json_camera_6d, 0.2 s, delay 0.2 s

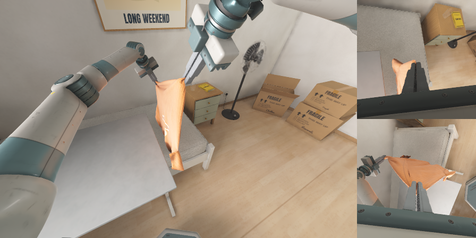R 29 -130 383, -29 30 91, 36 91 -19, 5. L -155 -256 829, 23 34 91, 83 -56 0, 3. Base. Camera 668, 0 -76 -65
{"right": {"position": [0.029, -0.130, 0.383], "rotation": [0.884, -0.275, 0.377, 0.363, 0.913, -0.186], "gripper": 0.005}, "left": {"position": [-0.155, -0.256, 0.829], "rotation": [-0.513, -0.757, 0.404, 0.829, -0.560, 0.002], "gripper": 0.003}, "base": [0.000, 0.000, 0.000]}

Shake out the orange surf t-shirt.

{"right": {"position": [0.030, -0.124, 0.387], "rotation": [0.884, -0.274, 0.379, 0.363, 0.913, -0.186], "gripper": 0.003}, "left": {"position": [-0.155, -0.250, 0.834], "rotation": [-0.513, -0.760, 0.400, 0.829, -0.559, -0.001], "gripper": 0.000}, "base": [0.000, 0.000, 0.000]}
